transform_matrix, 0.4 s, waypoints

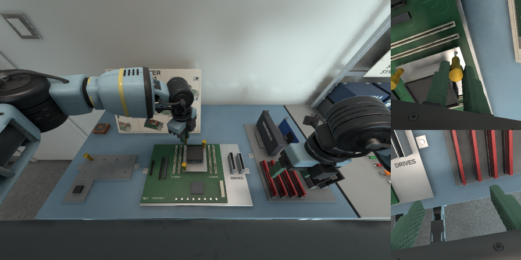R 326 -271 158, 0 0 -100, 1 -100 0, 84. L 496 43 100, 0 -1 -100, 85 -53 0, 17. Base. Head 0 50. Camera 181 0 525, 64 0 -77, 0 -100 0
right matrix: 1.000 0.013 0.003 0.326 0.013 -1.000 -0.003 -0.271 0.003 0.003 -1.000 0.158; gripper: 0.084
left matrix: 0.530 0.848 -0.001 0.496 0.848 -0.530 -0.011 0.043 -0.010 0.005 -1.000 0.100; gripper: 0.017
base: 0.000 0.000 0.000
head: 0.000 0.874

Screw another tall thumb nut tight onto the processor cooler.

right matrix: 1.000 0.013 0.002 0.326 0.013 -1.000 -0.003 -0.271 0.002 0.003 -1.000 0.158
left matrix: 0.531 0.847 -0.002 0.496 0.847 -0.531 -0.011 0.043 -0.011 0.004 -1.000 0.084; gripper: 0.000
head: 0.002 0.874
